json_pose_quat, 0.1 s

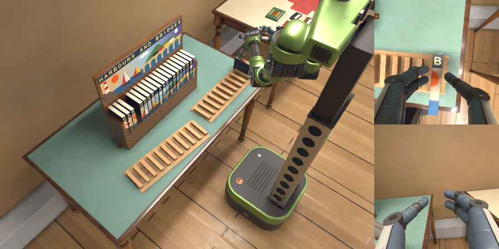R 498 -441 236, 100 0 0, 0 -100 0, 29, tips 0 -24 146, 12 23 147, -12 22 147. L 501 -276 144, 27 7 -96, -1 -100 -8, 30, tips 0 24 146, 12 -23 147, -12 -23 147. Base. Camera -188 1138 1480, 37 -46 -80, -78 -63 0
{"right": {"position": [0.498, -0.441, 0.236], "rotation": [0.000, 0.706, -0.003, 0.708], "gripper": 0.029, "thumb": [0.000, -0.024, 0.146], "index": [0.012, 0.023, 0.147], "middle": [-0.012, 0.022, 0.147]}, "left": {"position": [0.501, -0.276, 0.144], "rotation": [0.039, -0.990, 0.009, -0.135], "gripper": 0.030, "thumb": [0.000, 0.024, 0.146], "index": [0.012, -0.023, 0.147], "middle": [-0.012, -0.023, 0.147]}, "base": [0.000, 0.000, 0.000]}

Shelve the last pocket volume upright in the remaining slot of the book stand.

{"right": {"position": [0.499, -0.441, 0.235], "middle": [-0.012, 0.023, 0.147]}, "left": {"position": [0.504, -0.275, 0.117], "rotation": [0.041, -0.998, 0.008, -0.054]}, "base": [0.000, 0.000, 0.001]}
